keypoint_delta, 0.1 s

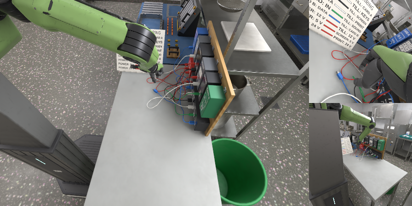R 26 654 684, 14 99 -2, 36 -4 93, 16, tips 15 25 124, 16 68 125, 7 43 74, -10 41 66. Base. Camera 1628, 2 79 61, 100 -2 0

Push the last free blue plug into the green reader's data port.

R500504500t500501500i500500500m500500500r500500500 B500500500
